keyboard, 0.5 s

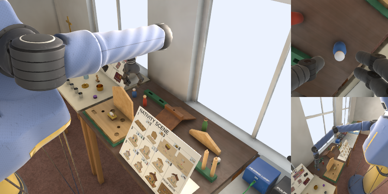R -91 930 1402, 4 99 10, -93 0 36, 51, tips 0 -37 177, 15 36 178, -15 36 178. Base. Camera 1048, 0 60 80, 100 1 0

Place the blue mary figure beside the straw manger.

> d1 f3
